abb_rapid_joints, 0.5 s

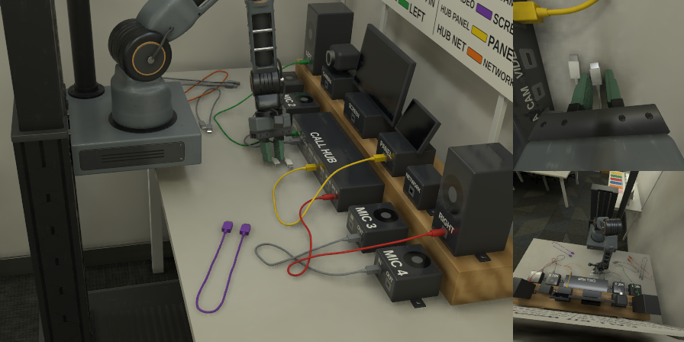R joints -14 45 127 -66 25 161, 386 7 19, 5 -39 -92, -99 -14 1, 22. Torso joints 541. Base. Camera -79 -1450 889, 24 82 -51, 97 -25 4
MoveAbsJ [-14.3,45.1,127.4,-66.4,25.2,160.9], vmax, fine, tool0;
g_MoveTo 22.5;
Set_torso [540.9];
Set_base [0.0,0.0,0.0];

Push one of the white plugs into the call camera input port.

MoveAbsJ [-14.4,45.1,127.2,-66.2,25.2,160.6], vmax, fine, tool0;
g_MoveTo 0.0;
